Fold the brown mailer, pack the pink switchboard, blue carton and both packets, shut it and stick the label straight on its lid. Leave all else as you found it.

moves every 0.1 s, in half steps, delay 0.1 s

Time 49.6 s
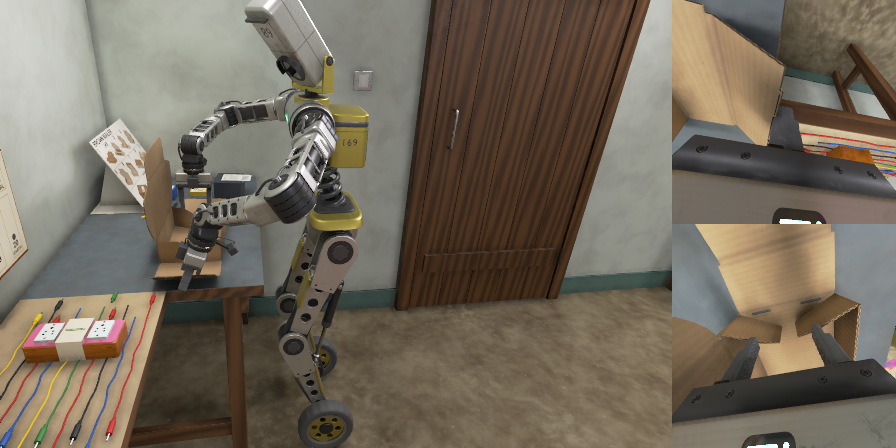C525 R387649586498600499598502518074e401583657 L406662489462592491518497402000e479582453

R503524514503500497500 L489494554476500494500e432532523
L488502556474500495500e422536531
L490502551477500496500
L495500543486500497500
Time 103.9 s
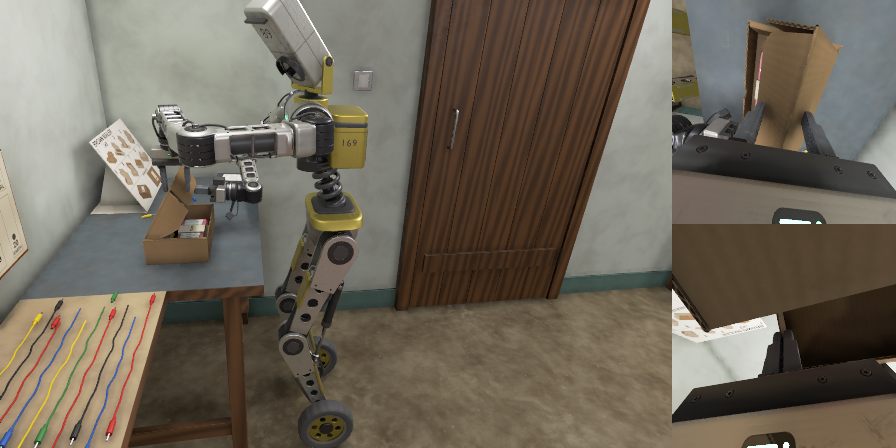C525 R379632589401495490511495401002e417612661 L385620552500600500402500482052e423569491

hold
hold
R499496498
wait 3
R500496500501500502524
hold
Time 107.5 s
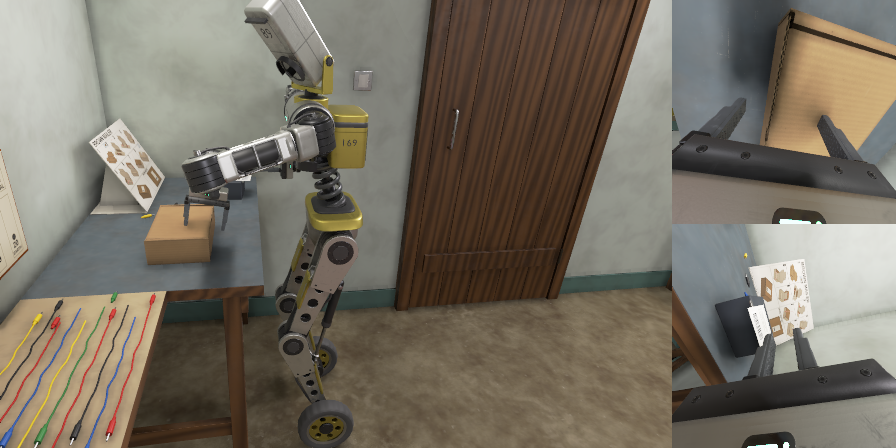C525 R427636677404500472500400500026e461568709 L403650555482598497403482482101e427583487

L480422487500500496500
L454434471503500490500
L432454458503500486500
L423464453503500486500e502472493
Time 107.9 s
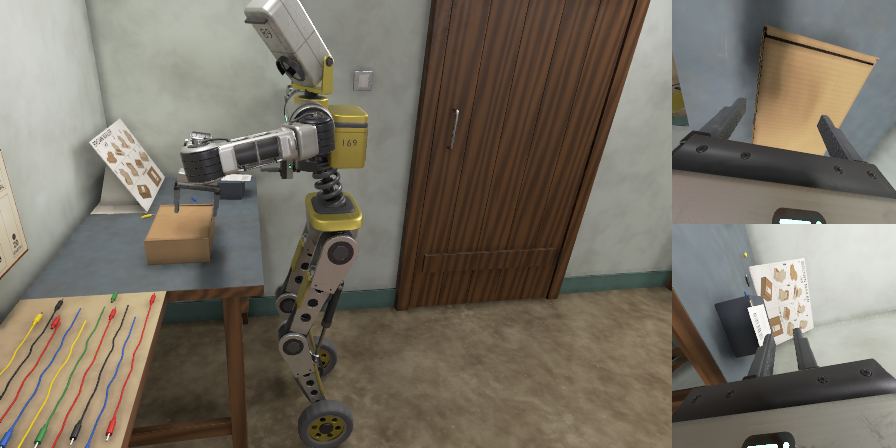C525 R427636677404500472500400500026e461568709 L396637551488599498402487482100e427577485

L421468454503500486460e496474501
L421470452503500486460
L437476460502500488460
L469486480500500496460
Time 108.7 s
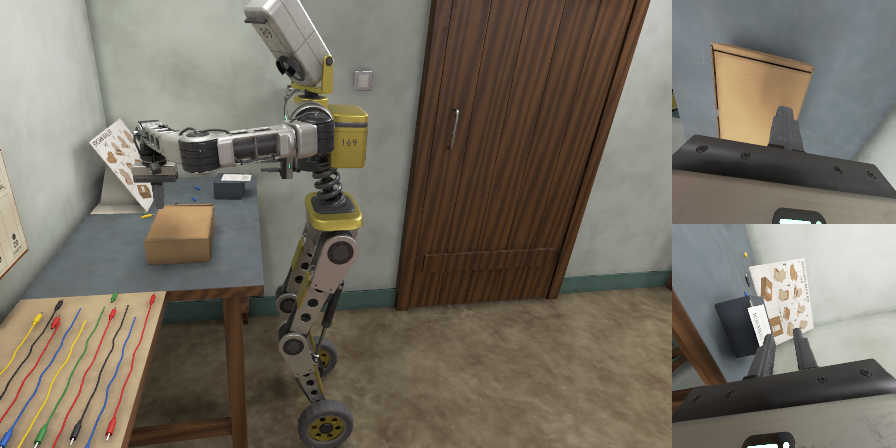C525 R426636677404500472500400500026e461569709 L377629539500600500402500482000e426571486

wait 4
R500502500
R500504500
hold
hold
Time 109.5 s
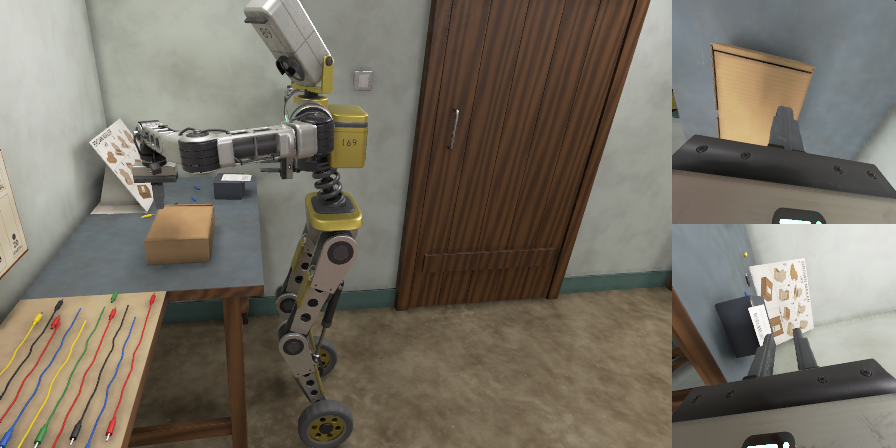C525 R426636677404500472500400500026e460569709 L377629539500600500402500482000e426571486

hold
R486534497
R471566492
R454562486e474558489
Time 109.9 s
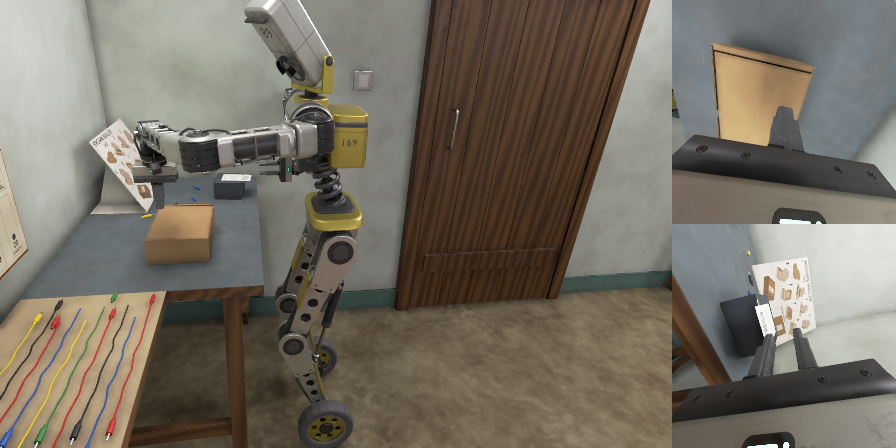C525 R424642676404500472500400500026e459572709 L377629539500600500402500482000e426571486

R447540485500502500500e486532493
R456520487e497512497
R469506493e497502499
R486502497
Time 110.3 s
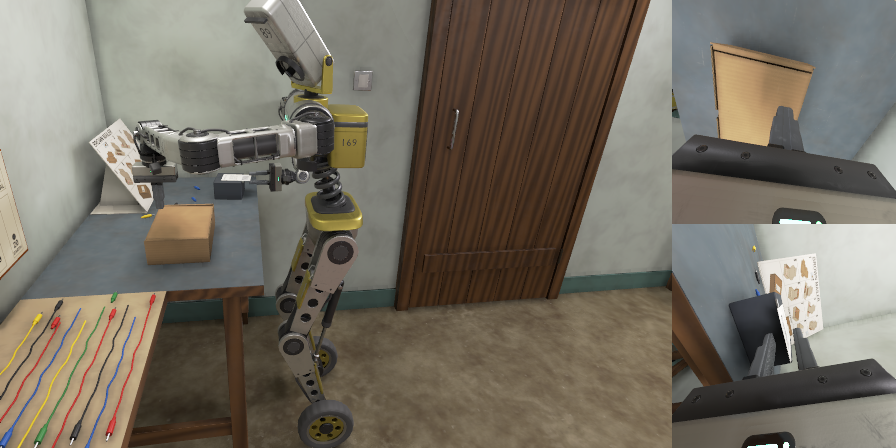C525 R414649674404499473501400500026e455581707 L377629539500600500402500482000e426571486

hold
hold
R500498500500500500474
hold
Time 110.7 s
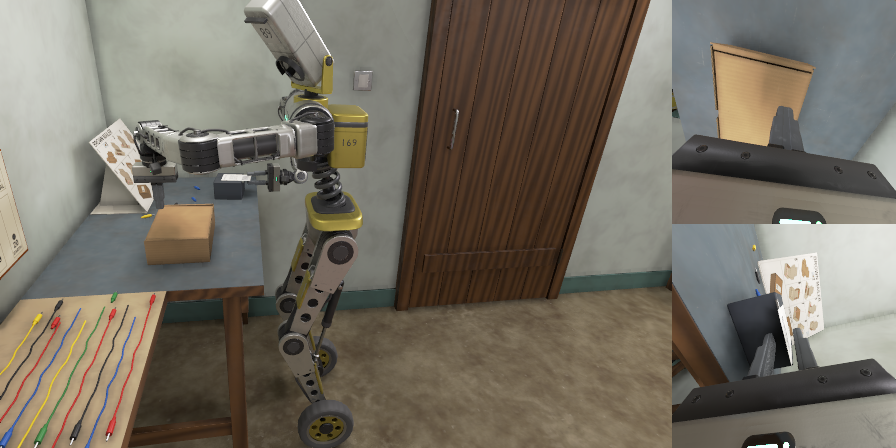C525 R413649673404500473500400500026e454581707 L377629539500600500402500482000e426571486

hold
R500504500
R502500499
R507480502
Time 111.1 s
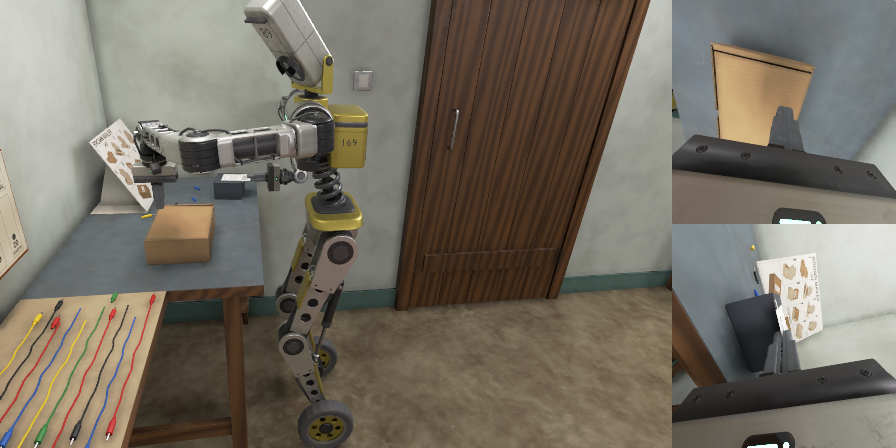C525 R413649673404499473501400500000e455581707 L377629539500600500402500482000e426571486

R514458503
R519446505
R517450504
R510470503
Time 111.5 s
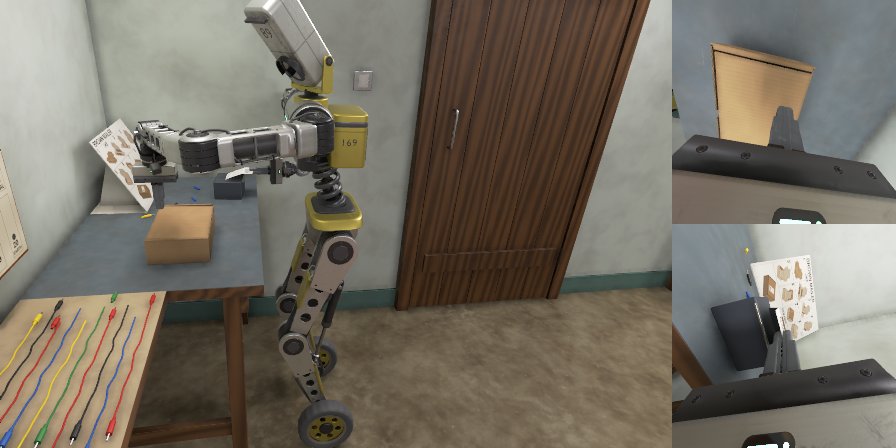C525 R416640674404500473500400500000e458573709 L377629539500600500402500482000e426571486

R503490501
hold
hold
R478496459499498498500
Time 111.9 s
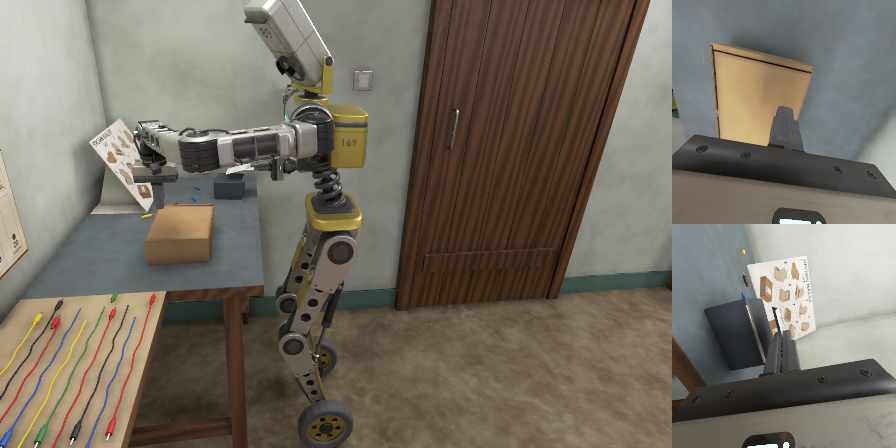C525 R417637674404500473500400500000e459569709 L377629539500600500402500482000e426571486

R453494420
R445494405501498497500
R445494405502496495500
R447494405500496496500
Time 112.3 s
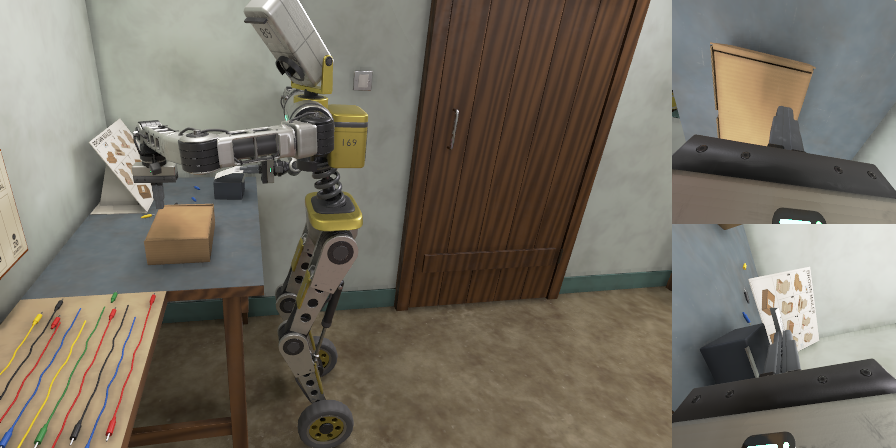C525 R407636658404502472498400500000e458572709 L377629539500600500402500482000e426571486

R447494405500496496500
R448494407500496496500
R448494407501496497500
R449494404501496497500
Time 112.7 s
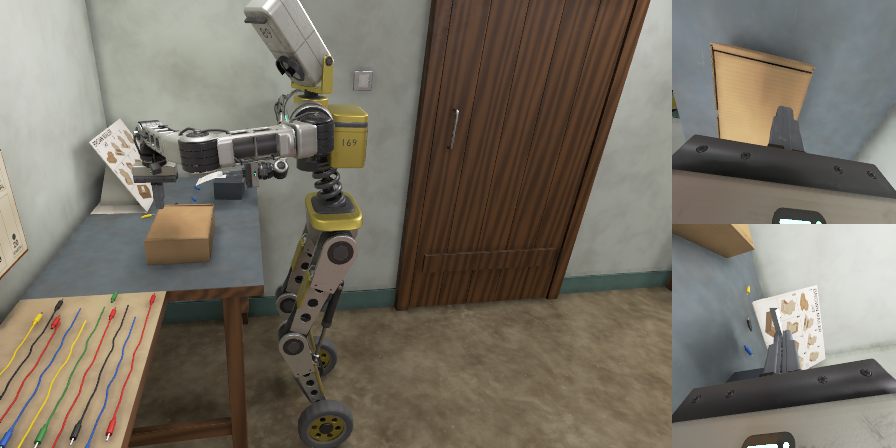C525 R396635637405504469495400500000e452581706 L377629539500600500402500482000e426571486

R455494402500496496500e442556461
R469496400
R481498398501498497500
R494500397500498496500
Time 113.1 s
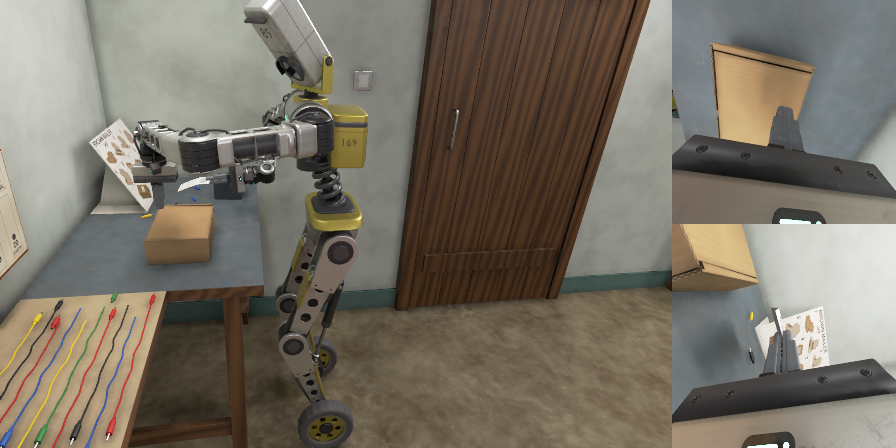C525 R387634615406506467493400499000e439594698 L377629539500600500402500482000e426571486

R506500395
R514502393499498498500e457568414
R516502393e461562408
R516502393501498497500e471558404
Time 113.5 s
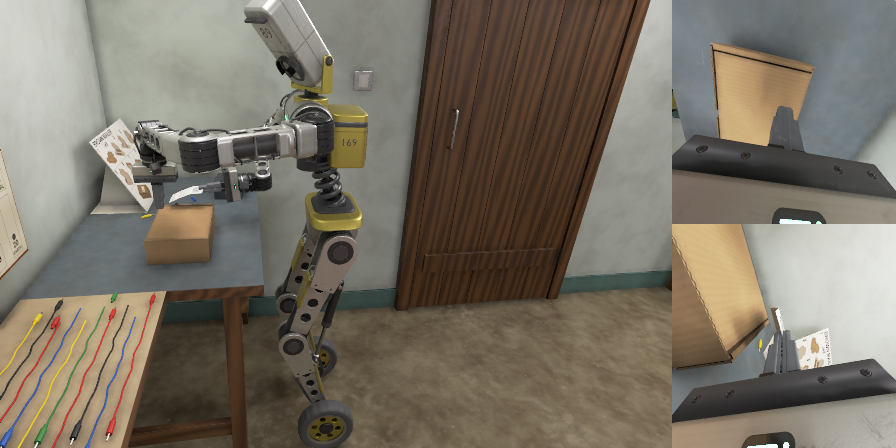C525 R389634591406508466492400499000e429609681 L377629539500600500402500482000e426571486

R516504395501498497500e480554400 L500504504
R516506395e488546397 L494518533
R517510401499498498500e494538403 L490534562
R511526435 L489544575
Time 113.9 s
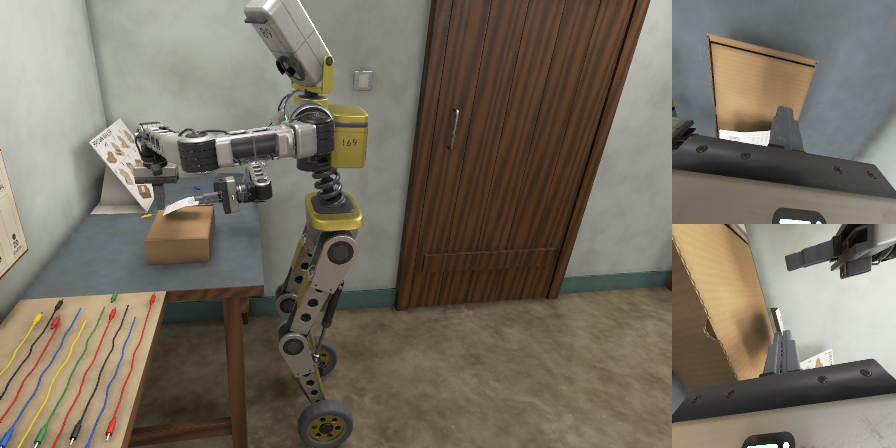C525 R392635568407509465491400499000e425621659 L376632544500600500402500482000e424572488

R504540473 L489548571
R502540493 L492552550501498502500
R502532499 L498556527
R500518500 L500546511
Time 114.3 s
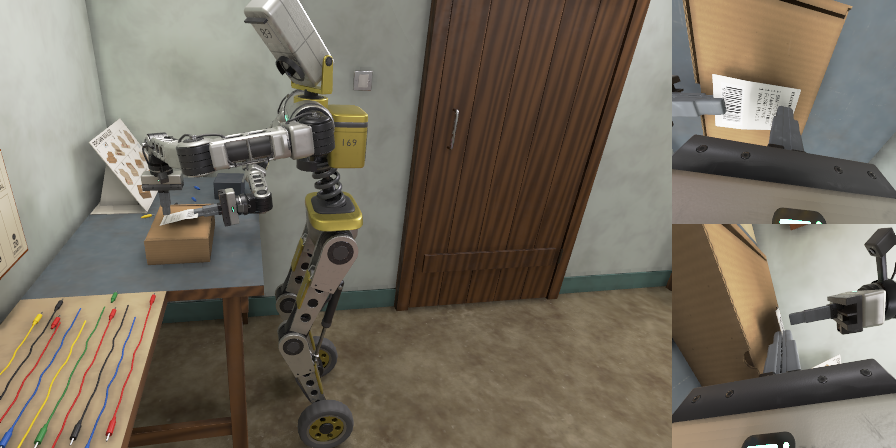C525 R393643561407510465490400499000e426626650 L374643557500600500402500481000e419578501

R500506500502498499514 L499532503
R500496500 L500516500
R503490501500500500500
R513490506
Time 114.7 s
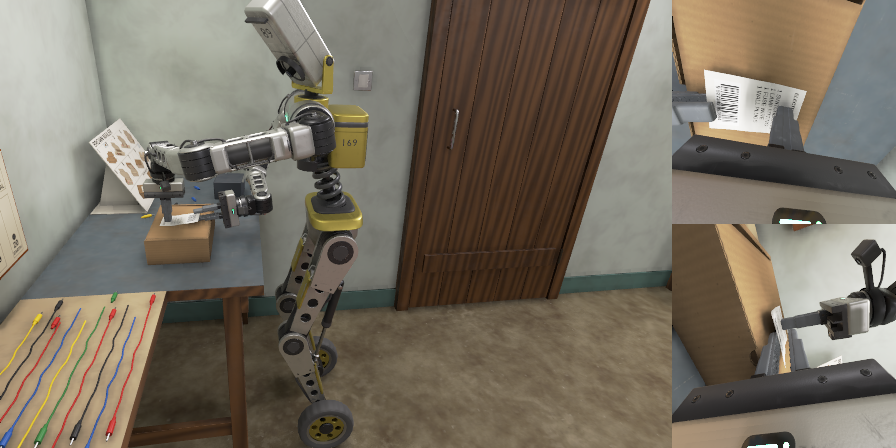C525 R393643561407510464490401498014e427626650 L374647558500600500402500481000e419582502

R529490512e505502507
R536490514e507502508
R524492518e508500514 L500506500
R503492551e502484549 L502490499
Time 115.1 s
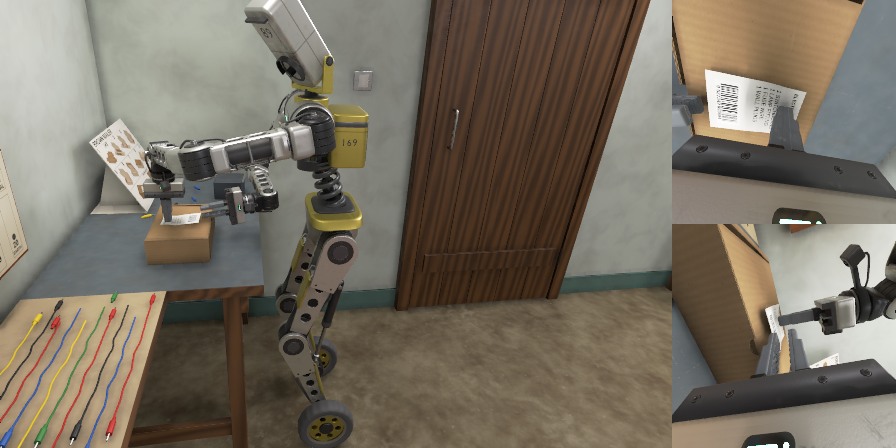C525 R399641564407510464490401498014e428626651 L374647558499600500402500481000e419582502

R480488585e495464586 L507474502499500498540
R468486603e497448602 L528476506500500500540
R468486603e504440602 L551490510500500500540
R469486600e513432598 L559500509500500500540
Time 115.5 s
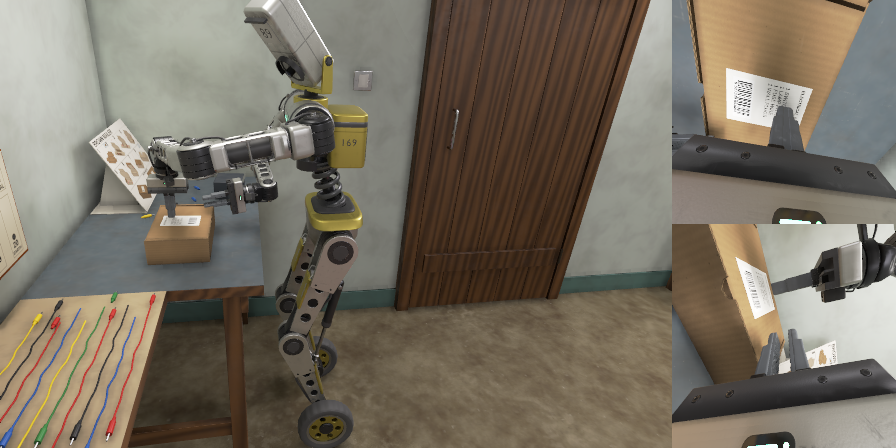C525 R395639582407510464490401498014e428619667 L379644559500600500402500481000e420580501

R469488602e521426593 L555504508500500500540
R469488600e527424584 L535512506500500500516
R472490588 L512522502
R484494552 L500526500
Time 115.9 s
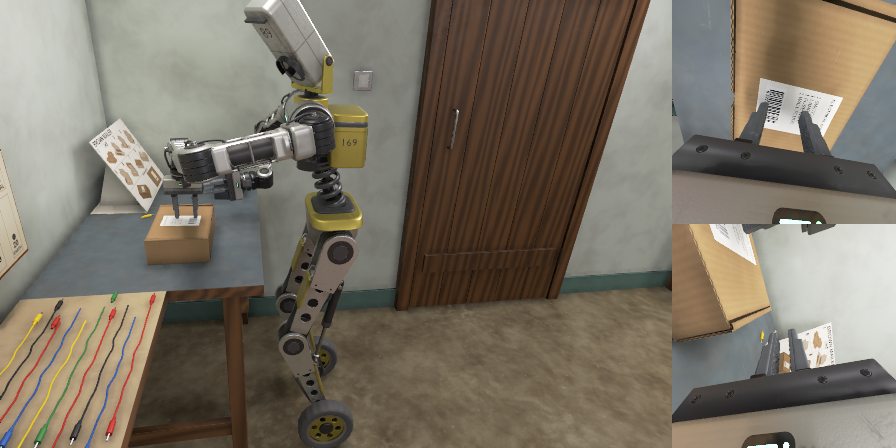C525 R388636604407510464490401498014e432603688 L388646560499600500402499481044e421581497

R494498517 L500524500
L500516500
L500510500
L500480500e496480500
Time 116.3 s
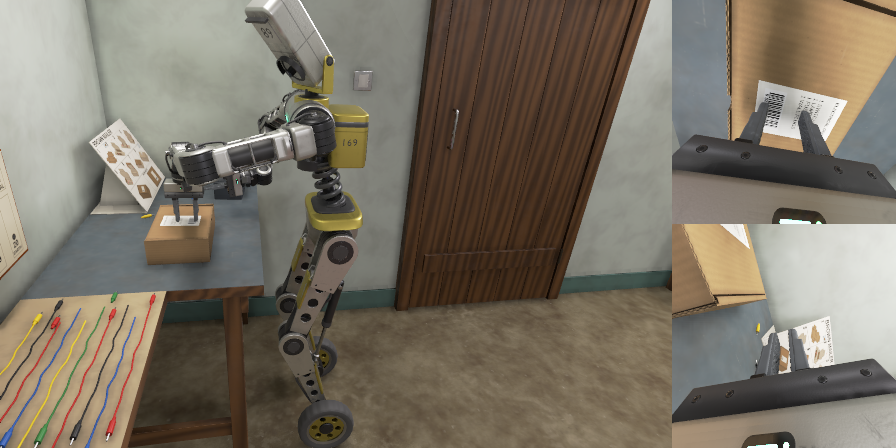C525 R387635609407510464490400498014e435598693 L388648560498600500402498481044e422582497

R499500498 L499444498
L503422490
L506424478
L505436459
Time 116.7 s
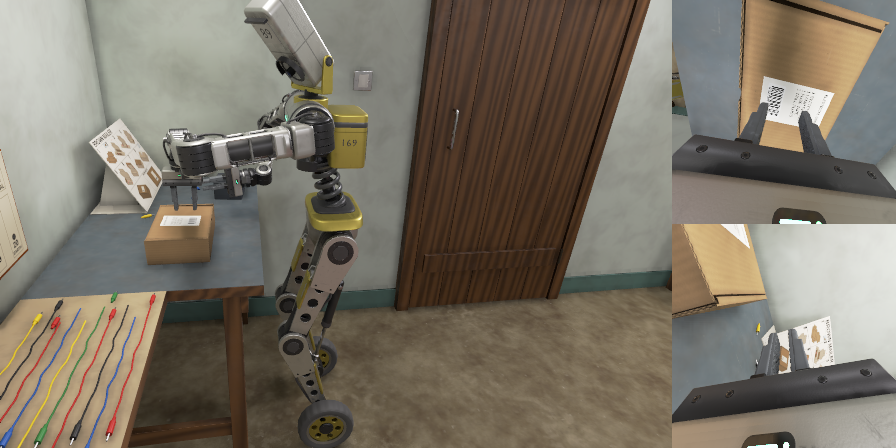C525 R387635609407510464490401498014e435598693 L388636559499600500402499481044e421576495

L508446443499500498516
L513452435
L514458437
L508474460
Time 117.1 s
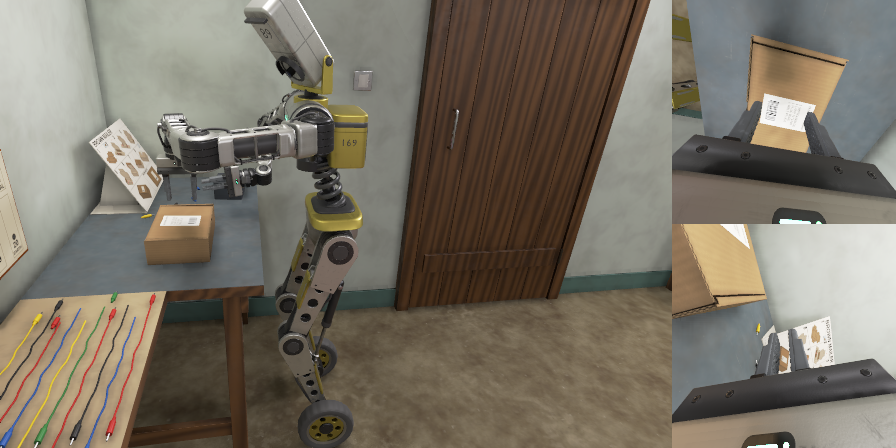C525 R387635609407510464490401498014e435598693 L391624546500600500402500481060e426570485

hold
hold
L499500503500500500500
hold
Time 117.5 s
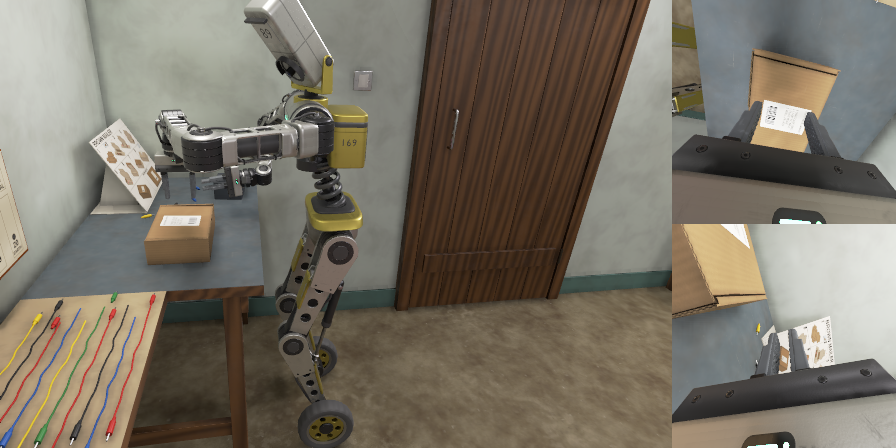C525 R387635609407510464490401498014e435598693 L391622543500600500402500481060e429569481

hold
hold
hold
hold
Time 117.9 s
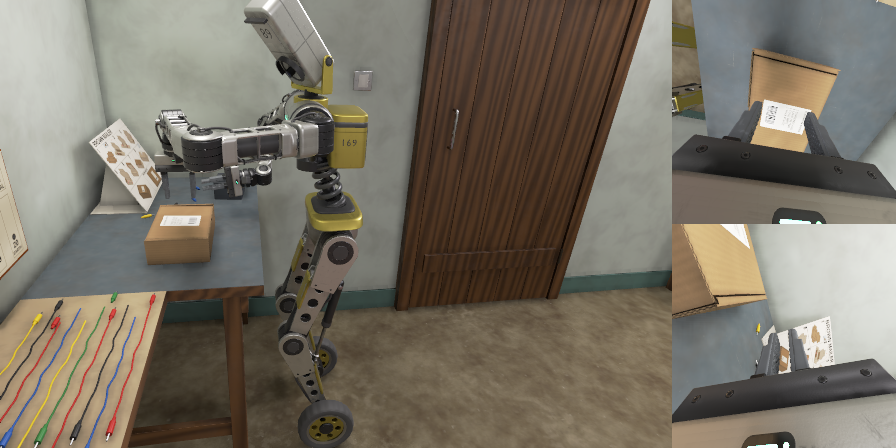C525 R387635609407510464490401498014e435598693 L391622543500600500402500481060e429569481

hold
hold
hold
hold
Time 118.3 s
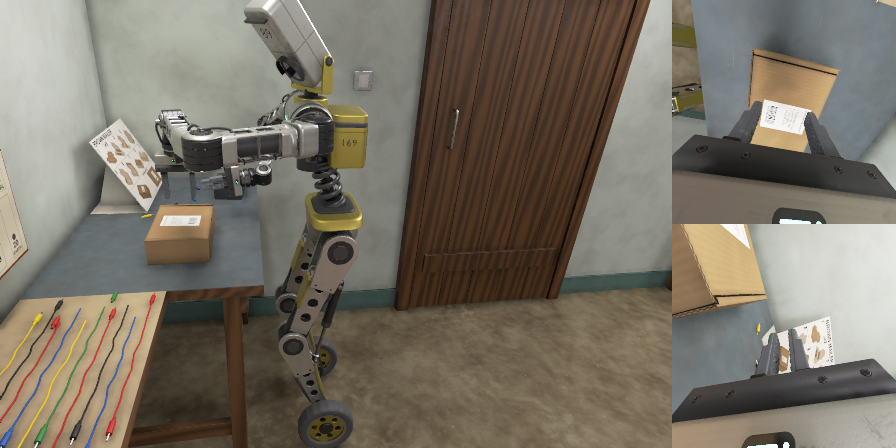C525 R387635609407510464490401498014e435598693 L391622543500600500402500481060e429569481

done
